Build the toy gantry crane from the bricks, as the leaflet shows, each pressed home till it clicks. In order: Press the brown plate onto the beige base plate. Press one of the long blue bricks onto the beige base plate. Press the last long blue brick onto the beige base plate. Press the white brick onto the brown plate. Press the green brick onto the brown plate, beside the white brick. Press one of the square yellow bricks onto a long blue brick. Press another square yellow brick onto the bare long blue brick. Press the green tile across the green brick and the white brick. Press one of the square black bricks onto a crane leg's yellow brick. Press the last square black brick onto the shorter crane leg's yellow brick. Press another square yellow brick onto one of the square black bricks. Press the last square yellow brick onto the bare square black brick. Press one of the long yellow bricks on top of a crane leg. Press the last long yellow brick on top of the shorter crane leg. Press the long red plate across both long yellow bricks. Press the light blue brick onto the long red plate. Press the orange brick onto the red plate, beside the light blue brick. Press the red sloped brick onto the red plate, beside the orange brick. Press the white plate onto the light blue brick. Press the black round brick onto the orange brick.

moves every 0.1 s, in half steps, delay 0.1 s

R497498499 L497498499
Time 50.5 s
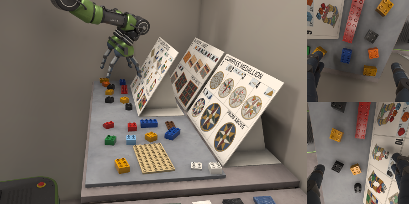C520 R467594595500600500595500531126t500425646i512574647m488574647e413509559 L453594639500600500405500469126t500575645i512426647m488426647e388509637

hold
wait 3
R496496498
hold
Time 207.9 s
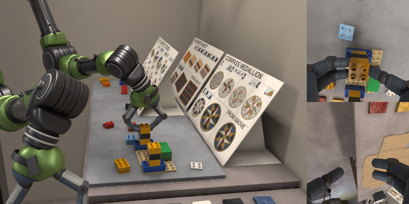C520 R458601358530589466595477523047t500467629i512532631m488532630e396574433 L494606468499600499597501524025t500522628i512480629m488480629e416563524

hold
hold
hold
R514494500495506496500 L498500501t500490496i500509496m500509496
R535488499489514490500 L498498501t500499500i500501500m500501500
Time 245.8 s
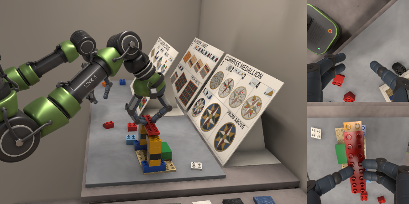C520 R498592452500600499403500476014t500484630i512515631m488515630e423575397 L448603536500600500561500580047t500532645i512468646m488468646e365577484

Rt500507496
R496506498
R496514498
R496526498
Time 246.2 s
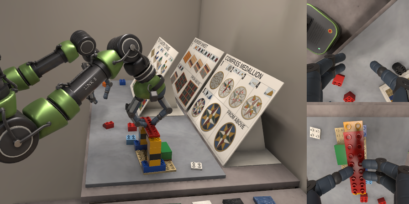C520 R498593452500600499403500475014t500484630i512515631m488515630e423575396 L448603536500600500561500580047t500532645i512468646m488468646e365577484

R495528496
R495528496
R495524496499500503500i500495499
R496520498
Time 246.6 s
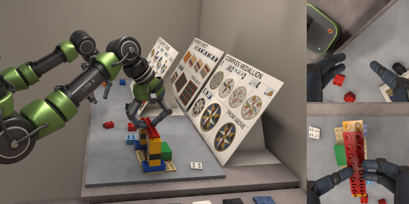C520 R498595452501600500403501475015t500483628i512515629m488515629e422575396 L448603536500600500561500580047t500532645i512468646m488468646e366577484

R498510497
R499500498
R499498498
hold
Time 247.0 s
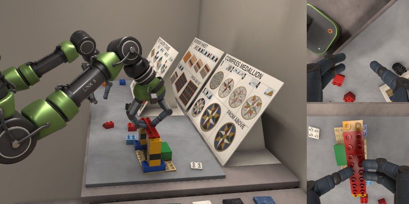C520 R498595453500600499403500475015t500484629i512516630m488515630e422575396 L448603536500600500561500580047t500532645i512468646m488468646e366577484

hold
hold
hold
R496514498501500494500
R493526497502500492500
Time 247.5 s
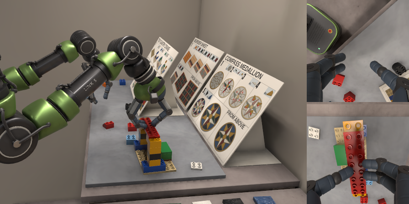C520 R498595453501600499403501475014t500484629i512516631m488516630e422575396 L448602536500600500561500580047t500532645i512468646m488468646e365577484

R492532495
R494534494
R495532496
R495528496
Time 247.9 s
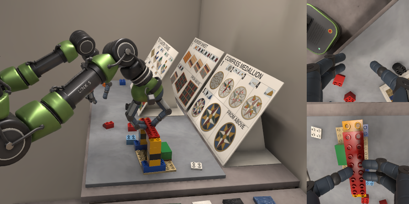C520 R498595452505600501403505475015t500483628i512515629m488515629e420576394 L447602535500600500561500580047t500532645i512468646m488468646e366577484

R498516497
R499502498
R499498498
hold
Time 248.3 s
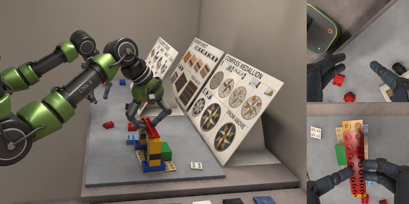C520 R498595452504600500403504475015t500483628i512515630m488515630e421576394 L448603536500600500561500580047t500532645i512468646m488468646e366577484

R499500498500500500500
hold
hold
Rt500506497i500495498
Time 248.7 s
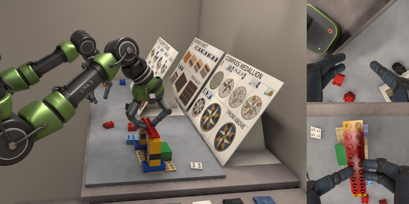C520 R498595452504600500403504475014t500484629i512516631m488515630e421576395 L448602536500600500561500580047t500532645i512468646m488468646e366577484

R499498498t500502499i500498499m500498499
Rt500499500i500501500m500501500
R499494498t500498500i500503500m500503500
R497478499t500496500i500504500m500504500
R497460502t500494500i500506500m500506500
R487442520500504500500t500486500i500513500m500513500
R474438545499506503500t500487500i500513500m500513500
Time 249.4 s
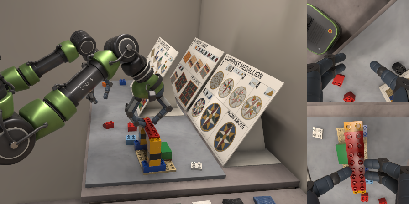C520 R498592453504600500403504475022t500480629i512519631m488519630e422575396 L448603536500600500561500580047t500532645i512468646m488468646e365577484

R454470581499510503500
R440514604499512503500t500496500
R438564608499512503500
R445594593500512504500
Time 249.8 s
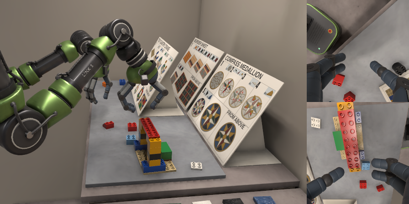C520 R491586464503600500402502480046t500468629i512531631m488531630e425574403 L448603536500600500561500580047t500532645i512468646m488468646e365577484

R460608565502510503500
R475608539502510503500
R487590517
R493564507
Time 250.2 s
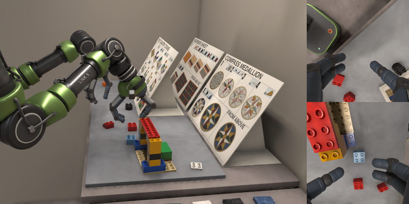C520 R484606479500600499401500487047t500468629i512532631m488532630e422574406 L448603536500600500561500580047t500532645i512468646m488468646e365577484

R496536500502502499500
hold
hold
hold
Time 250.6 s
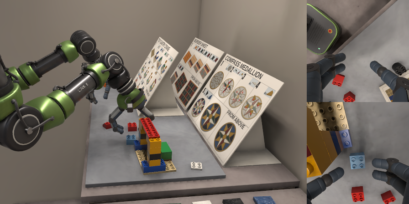C520 R483612479500600500401500489047t500468629i512532631m488532630e422574405 L448603536500600500561500580047t500532645i512468646m488468646e365577484

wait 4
R501498497
hold
hold
hold
R496524498t500504500i500496499m500496500
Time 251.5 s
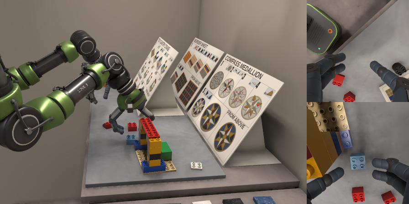C520 R483612479500600500401500489047t500468629i512532631m488532630e422574405 L448603536500600500561500580047t500532645i512468646m488468646e365577484

R496544498i500495499m500495500
R496552498t500505500i500495500
R499540498500498500500t500505500i500495500m500495500
R499522498t500505500i500495500m500495500
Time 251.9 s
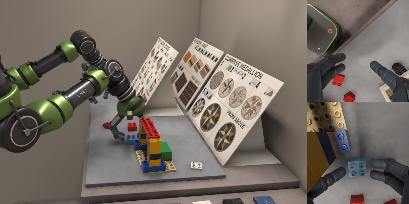C520 R483619479500600500401500489038t500472629i512528630m488528630e421574404 L448603536500600500561500580047t500532645i512468646m488468646e365577484

R499510498t500504500i500495500m500495500
Rt500504500i500495500m500495500
Rt500504500i500495500m500495500
Rt500500501i500500501m500499500
Rt500508496i500495498m500495498
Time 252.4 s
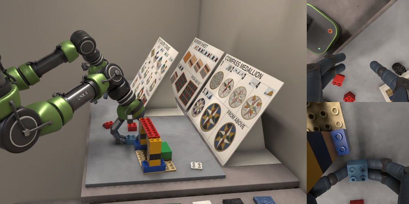C520 R483621479500600500401500488028t500477630i512522631m488522631e421574404 L448603536500600500561500580047t500532645i512468646m488468646e365577484

Rt500516490i500489494m500489494
R499496498t500521485i500484491m500484491 L498498501
R499482498t500519488i500484492m500484492 L498498515500494500500
R499462498i500483492m500483492 L493498535500486500500
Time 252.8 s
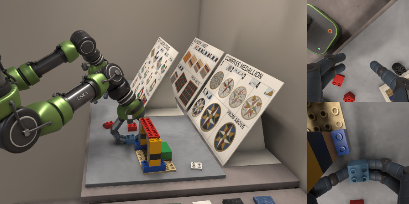C520 R483621479500600500401500488025t500480627i512522630m488522630e421574404 L448603536500600499560500580047t500532645i512468646m488468646e365577484

R500432500500498500500 L491500565500476500500
R499406498 L491500591500468500500
R497378499500496500500 L488500616502460499500
R490364492498494501500 L485500634503454501500
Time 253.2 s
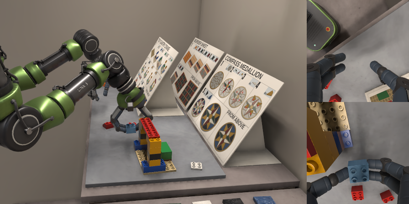C520 R483608479500600500401500487025t500480627i512522630m488522630e422574405 L447603548500600499548501588047t500532645i512468646m488468646e370577487

R470372474498494501500 L483500645503450501500
R454392446498494501500 L483500650503448501500
R470418410498494501500 L483498650503448501500
R504436382498492501500 L484498647503448501500
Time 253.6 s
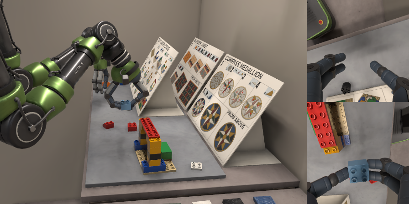C520 R478587474500600500401500483025t500480627i512522630m488522630e423573407 L445604574500600499520501598047t500532645i512468646m488468646e382576497

R543450369t500517491 L484498647503448501500
R569462369497494499500 L484498647503446501500
R593482388497494499500 L485498649503446501500
R604504409499494498500 L485500649503448501500
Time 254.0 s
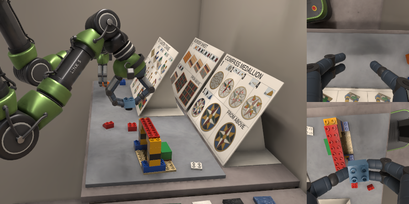C520 R486579452500600499402500480025t500480627i512522630m488522630e422575399 L442604600500600499488501599047t500532645i512468646m488468646e393571514

R588536438499494498500 L484500647503450501500
R563558461 L484500640503450501500
R534560479499496498500 L487506622503456501500
R514548489 L488514597503464501500
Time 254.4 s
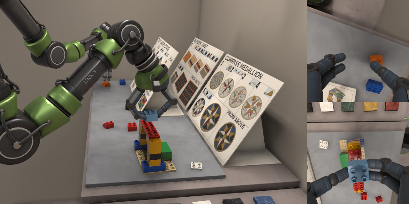C520 R500585442500600499403500476025t500480627i512522630m488522630e424575395 L440604626500600499458501591047t500532645i512468646m488468646e401560534

R503528493 L492522562503474501500
L497522533503482501500
L497516511
hold
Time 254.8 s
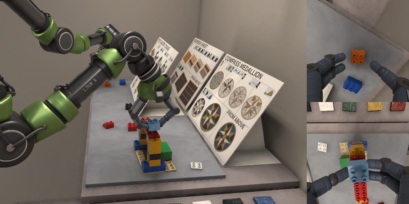C520 R501590441501600498403500476025t500480627i512522630m488522630e422576393 L439608637500600500444500583047t500532645i512468646m488468646e406548547

hold
hold
R499510498500500507500 L502518496t500496500i500504500m500504500
R499518498499500513500 L504538495m500505500
R501520497499500513500 L504544495t500496500i500504500
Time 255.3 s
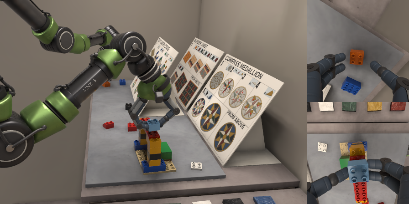C520 R501591441499600498403498476025t500480627i512522630m488522630e423576394 L439611637500600500444500583044t500531645i512470646m488470646e406547548

R501514497t500517492i500482491m500483491 L502534496t500496500i500504500m500505500
R498508497 L501518497t500496500i500504500m500504500
R495506496 L498506497t500496500i500504500m500504500
R495514496 Lt500496500i500504500m500504500
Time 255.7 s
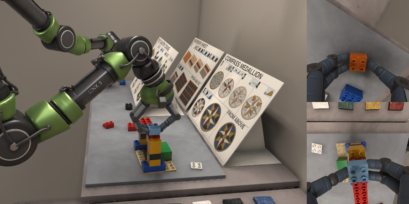C520 R501593441494600498403494476025t500479628i512521630m488521630e423575394 L440617637499600500444500583034t500526645i512474646m488475646e407546548

R498522497 Lt500496500i500504500m500504500
R498524497 Lt500496500i500504500m500504500
R498520497 Lt500501500i500499500m500500501
R498510497 Lt500488496i500508497m500509497
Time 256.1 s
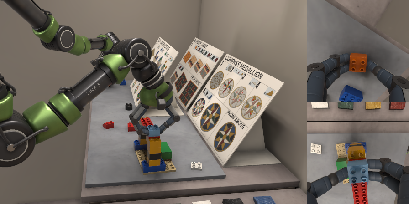C520 R501595441495600498403495476025t500479627i512521629m488521629e423575393 L439617637500600500444500583029t500524645i512477646m488478647e407546548

R499502498t500519488i500484493m500484493 Lt500476490i500518494m500519493
R499500498 Lt500468484i500525490m500526489
hold
Li500525490m500526489
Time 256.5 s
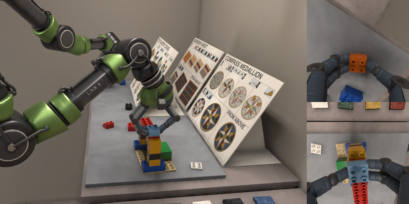C520 R501594441495600498403494476025t500480627i512522630m488521630e423576394 L440617637500600500444500583025t500521644i512478646m488479646e407547548

hold
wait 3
R499500498t500510495i500491497m500491497 L500480496499502498500
R499498498t500499500i500499500m500499500 L503462489499504498500
Rt500499500i500501500m500501500 L510448463500514500500
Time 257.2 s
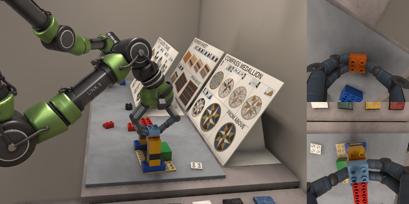C520 R501594441495600498403494476025t500479627i512522630m488521630e423576394 L440616637500600500444500583025t500520644i512478646m488478646e407547548

R499494498t500498500i500502500m500502500 L522446430500524500500
R500478496t500497500i500503500m500503500 L534454392500534500500
R501464490500502500500t500495501i500505500m500505500 L544464366500540500500
R506466461502510499500t500494501i500505500m500505500 L547472353498544501500
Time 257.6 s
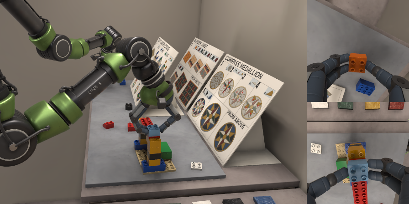C520 R501593441494600498403494476031t500476627i512524630m488524630e424575394 L443608627500600500454500589025t500520644i512478646m488478646e404556538

R516484428501520497500 L549476349497544499500
R541514399501528497500t500498501 L548476347497544499500
R565538389501532494500t500499501 L550476346497544499500
R593550392501534494500 L548476347498544501500
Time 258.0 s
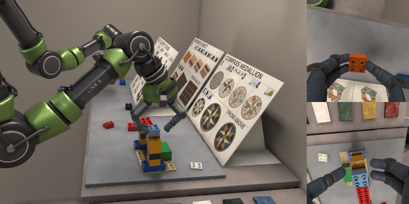C520 R506591429495600499401495487041t500471629i512529630m488529630e424576391 L452603598500600500482500598025t500520644i512478646m488478646e398569516

R609552403500534493500 L551478348497546502500
R613544420499532494500 L549478349497546502500
R603536438499528494500 L550478350497544499500
R580524455500522496500 L549478349497544499500
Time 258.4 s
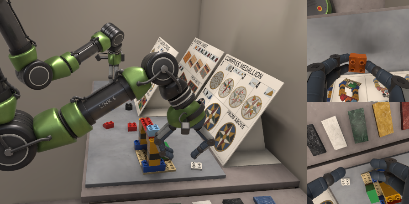C520 R524600412498600500400498507042t500470629i512529630m488529630e431574390 L460599572499600500510500600025t500520644i512478646m488478646e394573504

R556516469500516496500 L549476349497544499500
R530508484 L549476349498544501500
L549476349498544501500t500472486i500526490m500527488
L549478349497544502500
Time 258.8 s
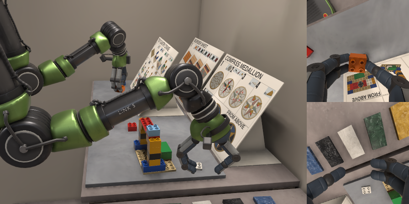C520 R533603407499600500401499516042t500470629i512529630m488529630e436573390 L468595549499600500532501595025t500520644i512478646m488478646e392574498

R500498500 L549478349496546500500
L549478349497546499500
L549478349497546499500
L549476349498544501500
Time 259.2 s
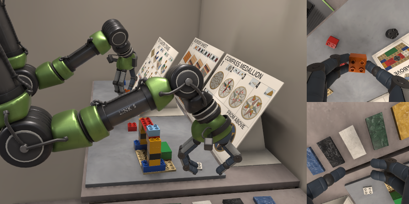C520 R534603407500600500401500516042t500470629i512529630m488529630e436573390 L477591519498600500559502581025t500520644i512478646m488479646e393575491

L549476349498544501500
L549476349498544501500
L549476349498544501500
L549476349498544501500
